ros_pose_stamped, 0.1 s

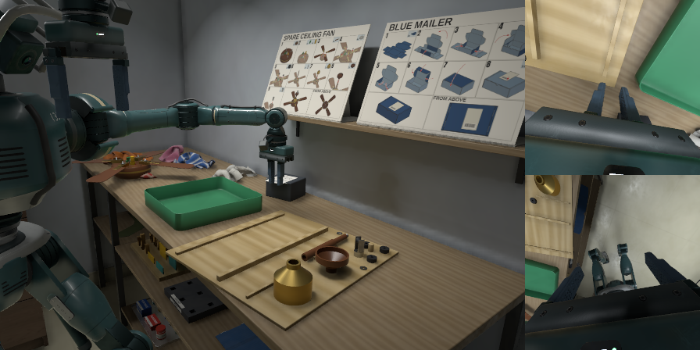R 406 -100 423, 0 0 -100, 0 -100 0, 110. L 478 567 130, 0 0 -100, -93 37 0, 26. Base. Camera 870 -563 477, -35 90 -26, 93 36 1
right_pose: {position: {x: 0.4063, y: -0.1001, z: 0.4226}, orientation: {x: -1.000, y: 0.001, z: 0.001, w: 0.001}}
right_gripper: {position: 0.1100}
left_pose: {position: {x: 0.4779, y: 0.5674, z: 0.1300}, orientation: {x: -0.563, y: 0.826, z: 0.000, w: 0.001}}
left_gripper: {position: 0.0260}
base: {forward: 0.0000, left: 0.0000, turn_left: 0.000}

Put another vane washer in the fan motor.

right_pose: {position: {x: 0.4047, y: -0.0995, z: 0.4233}, orientation: {x: -1.000, y: 0.001, z: 0.000, w: 0.000}}
left_pose: {position: {x: 0.4765, y: 0.5684, z: 0.1305}, orientation: {x: -0.564, y: 0.826, z: -0.001, w: 0.002}}
base: {forward: 0.0162, left: -0.0070, turn_left: -0.046}
